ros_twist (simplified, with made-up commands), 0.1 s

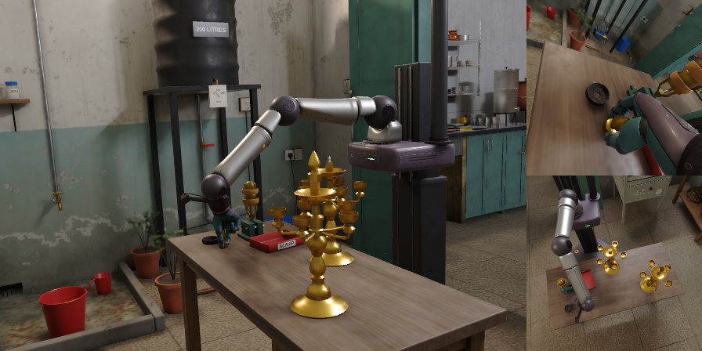R 635 -53 17, 0 0 -100, -51 -86 0, 23, tips 15 28 124, 24 66 125, 6 65 125, -10 40 60, -21 39 54. Base. Camera 1010 1392 462, -34 -93 -15, -94 35 -5

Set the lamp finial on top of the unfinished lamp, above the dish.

twist: {linear: {x: -0.005, y: 0.004, z: 0.007}, angular: {x: 0.00, y: 0.00, z: 0.00}}
gripper: {position: 0.008}
thumb: {thumb_x: 0.000, thumb_y: 0.000, thumb_z: 0.000}
index: {index_x: 0.000, index_y: 0.000, index_z: 0.000}
middle: {middle_x: 0.000, middle_y: 0.000, middle_z: 0.000}
ring: {ring_x: 0.000, ring_y: 0.000, ring_z: 0.000}
little: {little_x: 0.000, little_y: 0.000, little_z: 0.000}
cmd_vel: {linear: {x: 0.000, y: 0.000}, angular: {z: 0.00}}
